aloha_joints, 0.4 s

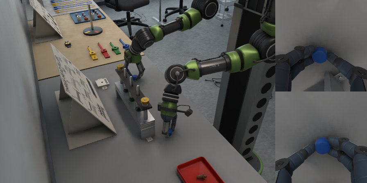R joints -3 -14 97 -34 -59 -120, 408 -256 821, -1 1 -100, -69 72 2, 21, tips 0 -18 145, 12 21 146, -12 19 146. L joints -16 -7 90 -37 -66 -110, 447 175 821, -1 -1 -100, 72 69 -1, 20, tips 0 18 146, 12 -19 147, -12 -19 146. Torso joints 759. Base. Camera 817 795 1549, -30 -75 -59, -91 40 -5
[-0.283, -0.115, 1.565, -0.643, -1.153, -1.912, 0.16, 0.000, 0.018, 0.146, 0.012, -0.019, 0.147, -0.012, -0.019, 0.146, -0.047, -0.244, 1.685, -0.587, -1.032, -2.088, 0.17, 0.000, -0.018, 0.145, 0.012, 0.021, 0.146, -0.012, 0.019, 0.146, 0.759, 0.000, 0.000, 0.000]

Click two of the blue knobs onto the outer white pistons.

[-0.282, -0.122, 1.605, -0.634, -1.179, -1.934, 0.05, 0.000, 0.013, 0.144, 0.012, -0.015, 0.145, -0.012, -0.016, 0.146, -0.048, -0.251, 1.725, -0.577, -1.061, -2.108, 0.05, 0.000, -0.014, 0.144, 0.012, 0.018, 0.146, -0.012, 0.016, 0.145, 0.759, 0.000, 0.000, 0.000]
